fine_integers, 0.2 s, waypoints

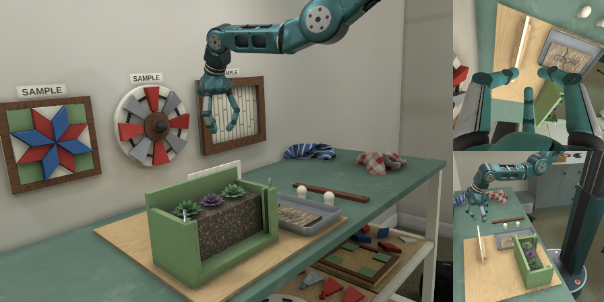R 664 84 232, -6 1 -100, -96 28 6, 38, tips 0 -28 152, 23 14 152, -24 14 152. Base. Camera -13 751 361, 68 -70 -21, -72 -69 -7
66372,8355,23220,18571,-24813,-750,3830,0,-2788,15225,2349,1356,15219,-2369,1368,15218,0,0,0

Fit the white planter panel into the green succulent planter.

68221,8523,22306,21308,-23000,-78,3858,0,-2770,15191,2384,1387,15232,-2402,1398,15230,-20,0,-2
